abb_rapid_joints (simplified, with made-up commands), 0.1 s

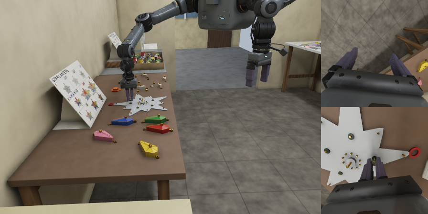R joints 72 22 -106 57 -62 -2 -109, 561 -217 40, 0 0 -100, 82 -57 0, 13. L joints -4 108 -17 128 -62 1 37, 300 450 244, 0 0 -100, 100 0 0, 94. Torso joints 667. Base. Camera 1183 987 545, -53 -75 -39, -81 59 -4
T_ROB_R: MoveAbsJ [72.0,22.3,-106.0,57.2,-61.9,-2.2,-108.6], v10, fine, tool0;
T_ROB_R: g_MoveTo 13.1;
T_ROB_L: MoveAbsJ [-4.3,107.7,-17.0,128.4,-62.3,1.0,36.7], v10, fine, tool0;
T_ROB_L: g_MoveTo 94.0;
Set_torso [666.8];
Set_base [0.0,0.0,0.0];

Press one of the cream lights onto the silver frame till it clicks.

T_ROB_R: MoveAbsJ [72.0,22.2,-106.0,57.0,-61.9,-2.1,-108.6], v10, fine, tool0;
T_ROB_R: g_MoveTo 0.0;
Set_base [0.1,0.2,0.0];
